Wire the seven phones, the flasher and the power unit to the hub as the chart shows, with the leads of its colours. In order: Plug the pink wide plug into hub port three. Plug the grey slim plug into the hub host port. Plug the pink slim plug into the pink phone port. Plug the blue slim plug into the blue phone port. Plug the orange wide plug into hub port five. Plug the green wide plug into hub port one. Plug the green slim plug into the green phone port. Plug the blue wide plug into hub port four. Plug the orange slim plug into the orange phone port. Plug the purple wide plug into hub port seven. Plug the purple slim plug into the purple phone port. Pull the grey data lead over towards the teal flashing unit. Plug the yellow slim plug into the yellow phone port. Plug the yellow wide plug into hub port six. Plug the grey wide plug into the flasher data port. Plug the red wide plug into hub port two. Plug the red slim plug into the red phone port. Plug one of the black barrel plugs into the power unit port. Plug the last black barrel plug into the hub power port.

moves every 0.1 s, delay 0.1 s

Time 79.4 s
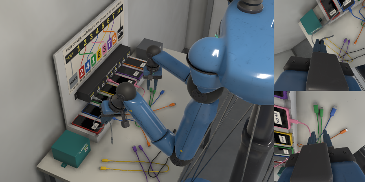C541 R527813617500600499600500493026e589763569 L471764505459588522587532537003e548765464

R509507525501509499500
R504504515501505500500
hold
hold
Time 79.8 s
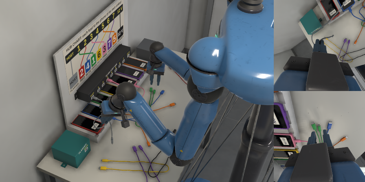C541 R530815627500600500598500481026e588763572 L471764505459588522587532537003e548765464

hold
hold
R505500495500505500500
R511500488500512500500
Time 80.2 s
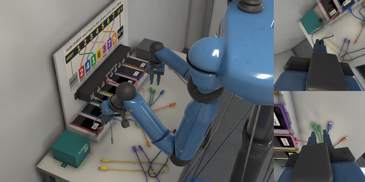C541 R530815627500600500598500480026e589763571 L471764505459588522587532537003e548765464

R519499479500520500500
R526499471500527500503
R530500466500531500500
R532500465500532500500
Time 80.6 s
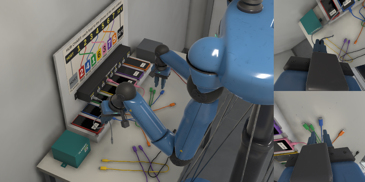C541 R540815617500600500585500447026e600766560 L471764505459588522587532537003e548765464

R531500467500532500500
R528500469500530500500
R520500477499522500500
R513500486499514500500
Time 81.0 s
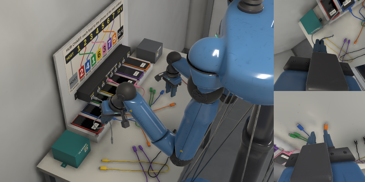C541 R553815602500600500553500415029e613765549 L471764505459588522587532537003e548765464

R506500493
R501501498500502499500
hold
hold
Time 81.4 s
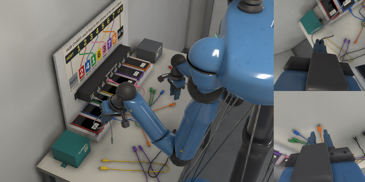C541 R555815600500600500544500410029e615765547 L471764505459588522587532537003e548765464

R499504499
R497511498
R494518497
R493523497
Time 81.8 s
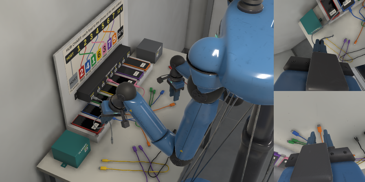C541 R554819599501600500544500410029e615765548 L471764505459588522587532537003e548765464

R495522498
R497518499
R498512499
R499507500
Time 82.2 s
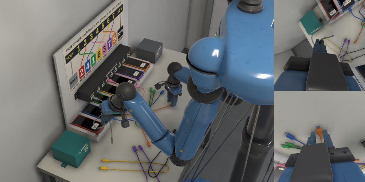C541 R552828598501600500544500410029e614765549 L471764505459588522587532537003e548765464

R500503500
hold
hold
R500499500500500501471
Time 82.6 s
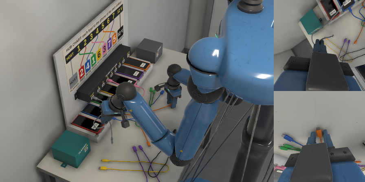C541 R552829598501600500544500410029e614765549 L471764505459588522587532537003e548765464

hold
hold
R500500500
hold
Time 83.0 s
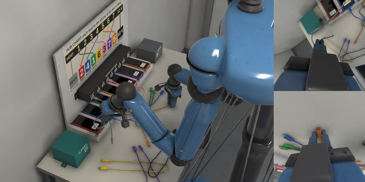C541 R552829598500600500544500410015e615765548 L471764505459588522587532537003e548765464

hold
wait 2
R500495500
R500489500500499500500
R496482501500495499500
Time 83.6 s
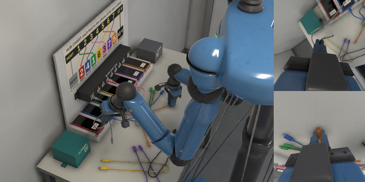C541 R552828598500600500544500410015e615765548 L471764505459588522587532537003e548765464

R490475503500489499500
R481473506500480500500
R474474509500472500500
R469476510499467500500
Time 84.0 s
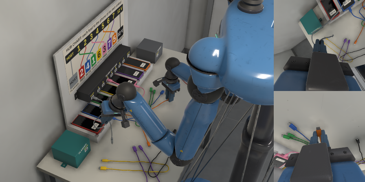C541 R546817600500600500564500424015e608766554 L471764505459588522587532537003e548765464

R468479511499465500500
R467481511500464500500
R467481511500464500500
R467481511500464500500
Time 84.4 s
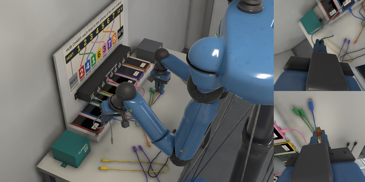C541 R531808605500600500595500468015e595765563 L471764505459588522587532537003e548765465

R467481510500464501500
R467481510500464501500
R467481511500465500500
R467481511500464500500
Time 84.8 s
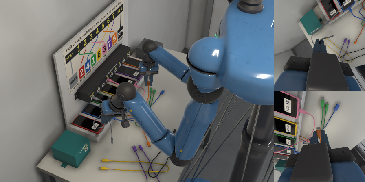C541 R516799610500600500597500523015e580761571 L471764505459588522587532537003e548765464

R467481511501464501500
R467481511503464503500
R466482511504465505500
R469486511501469501500
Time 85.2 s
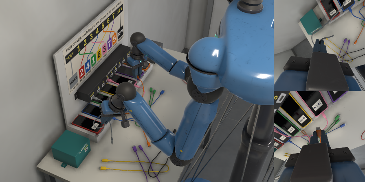C541 R501791615497600502570501571015e568756577 L471764505459588522587532537003e548765464

R472492510498475496500
R476500510498485496500
R480507510500493499500
R486508508
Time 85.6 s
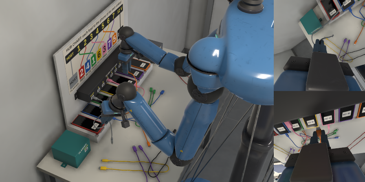C541 R489789619500600500544500590015e557748582 L471764505459588522587532537003e548765464

R492505505
R496502502
hold
hold
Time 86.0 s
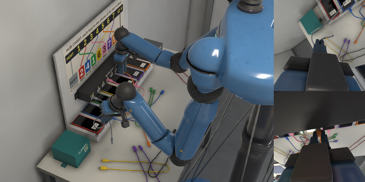C541 R486791621500600500543500590015e555746583 L471764505459588522587532537003e548765464

hold
R497500502
R493500503
R491499504
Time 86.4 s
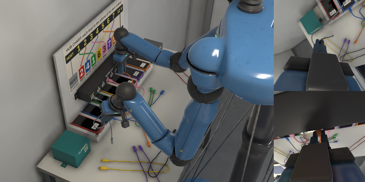C541 R484792622500600500543500590015e554745584 L471764505459588522587532537003e548765464

R491499504
R492500504
R493500504
R494500503
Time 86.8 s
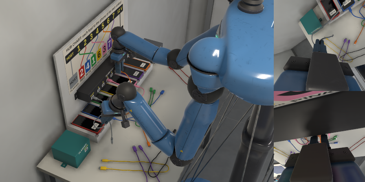C541 R482791623500600500543500590015e551742586 L471764505458588522587532537003e548765464

hold
hold
hold
R494501503501500502500
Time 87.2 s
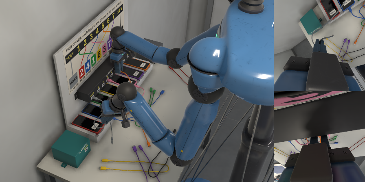C541 R481791623500600500543500590015e550742586 L471764505459588522587532537003e548765464

R492501505502500503500
R490501505502500504500
R488501506502500504500
hold
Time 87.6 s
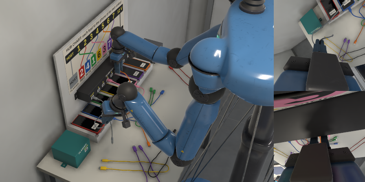C541 R481791624499600501543500590015e550741586 L472763505458588522587532537003e548765464

R490501506
R495501503501500502500
R501500500500500499500
R501500499499500499500
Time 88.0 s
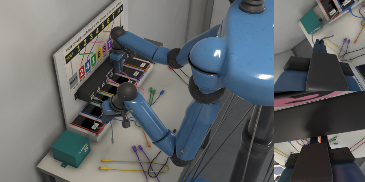C541 R481791624500600501543499590015e551742585 L471764505459588522587532537003e548765464

R501500499
hold
hold
hold
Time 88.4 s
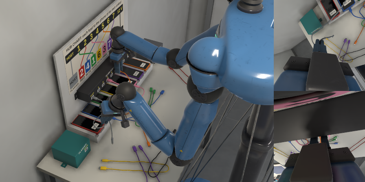C541 R481791624499600500543500590015e551742586 L471764505459588522587532537003e548765465

R501500499500500499512
hold
hold
hold
R500499500
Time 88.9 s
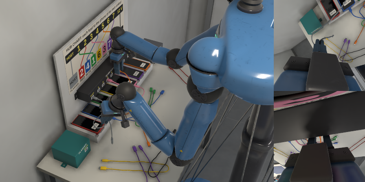C541 R481792623500600500543500590027e551742585 L471764505459588522587532537003e548765464

R501496500
R503493499
R511489497500502500500
R520488495500504500503
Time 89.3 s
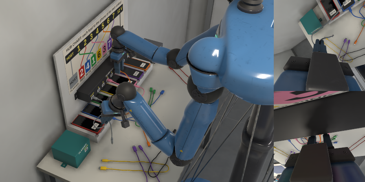C541 R482789623500600500543500590027e552743585 L471764505459588522587532537003e548765464

R533494496500510500500
R543502499500516500500
R548512501500521500500
R550519503500524500500
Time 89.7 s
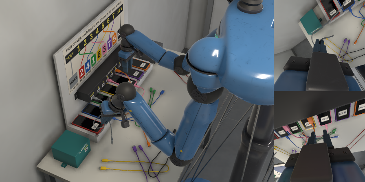C541 R495787622500600500556500583030e561750582 L471764505459588522587532537003e548765464

R549525503500524500500
R547529503500524500500
R546531503499525499500
R544532503499525499500
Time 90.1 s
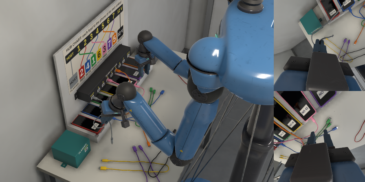C541 R517798623499600500583500556030e579760576 L471764505459588522587532537003e548765465

R537530505500524500500
R527526507501524500500
R505520511501524499500
R485513515500522499500
